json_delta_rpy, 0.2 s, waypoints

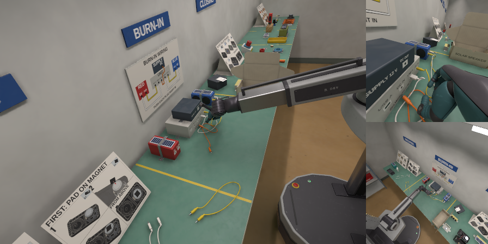R 768 -105 70, 47 -10 -88, -21 -98 0, 7, tips 17 29 104, 18 66 105, 6 36 87, -9 31 79, -18 32 70. Base. Camera 565 873 785, 29 -76 -58, -96 -25 -15

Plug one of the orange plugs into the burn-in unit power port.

{"arm": {"position": {"x": -0.7, "y": -0.1, "z": -0.2}, "rotation": {"roll": -0.7, "pitch": 0.7, "yaw": 0.0}, "thumb": {"thumb_x": 0.0, "thumb_y": 1.0, "thumb_z": 0.0}, "index": {"index_x": -0.2, "index_y": -0.1, "index_z": 0.0}, "middle": {"middle_x": -0.1, "middle_y": 0.1, "middle_z": 0.2}, "ring": {"ring_x": 0.2, "ring_y": -0.3, "ring_z": -0.5}, "little": {"little_x": 0.1, "little_y": 0.2, "little_z": 0.6}}, "base": {"forward": -0.2, "left": -0.5, "turn_left": 0.0}}
